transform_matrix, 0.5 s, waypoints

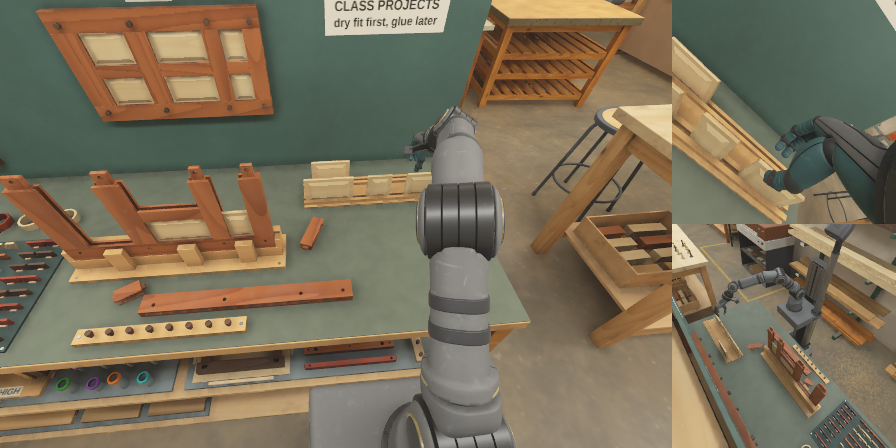R 658 -113 1000, 11 1 -99, 99 -5 11, 28, tips 13 19 104, 20 60 105, 5 60 105. Base. Head -5 48. Camera 19 152 1493, 67 -6 -74, -9 -100 0
matrix: 0.048 0.993 0.107 0.658 0.999 -0.050 0.015 -0.113 0.020 0.106 -0.994 1.000; gripper: 0.028; thumb: 0.013 0.019 0.104; index: 0.020 0.060 0.105; middle: 0.005 0.060 0.105
base: 0.000 0.000 0.000
head: -0.086 0.839

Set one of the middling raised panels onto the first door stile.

matrix: 0.001 1.000 0.007 0.681 1.000 -0.001 0.001 -0.164 0.001 0.007 -1.000 0.981; index: 0.020 0.059 0.105; middle: 0.005 0.059 0.105
head: -0.088 0.839
